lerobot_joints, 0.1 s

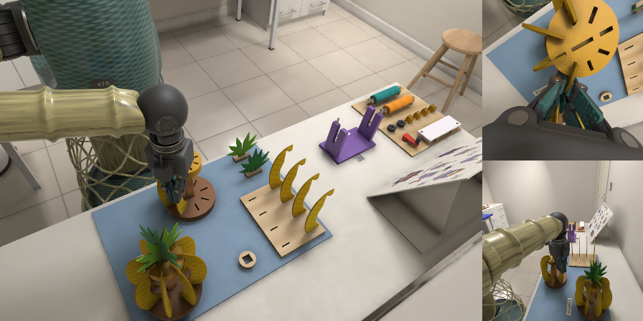R joints 110 20 79 111 106 80 -58, 606 103 144, 2 0 -100, 57 82 1, 2. Torso joints 533. Camera 1047 52 760, -59 27 -76, 36 93 5
{"j1.pos": 110.0, "j2.pos": 20.4, "j3.pos": 79.3, "j4.pos": 110.5, "j5.pos": 105.6, "j6.pos": 80.3, "j7.pos": -58.2, "grip.pos": 2, "t1.pos": 532.8}

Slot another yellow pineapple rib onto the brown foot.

{"j1.pos": 109.9, "j2.pos": 20.4, "j3.pos": 79.1, "j4.pos": 110.5, "j5.pos": 105.4, "j6.pos": 80.1, "j7.pos": -58.1, "grip.pos": 0, "t1.pos": 532.8}
